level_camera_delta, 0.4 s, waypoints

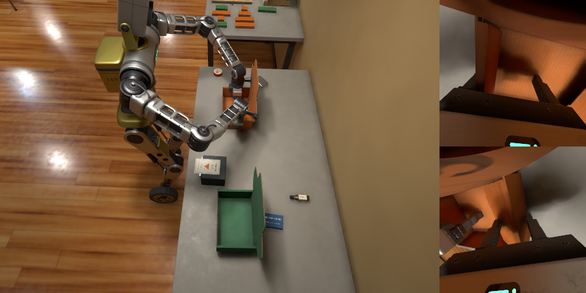R 104 1061 842, 1 94 35, -2 35 -94, 53. L 109 1103 1021, 1 100 -1, -2 -1 -100, 88. Base. Camera 1117, 1 84 54, 100 -1 0

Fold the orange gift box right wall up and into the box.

R502529491463500501499 L499513499504499500501
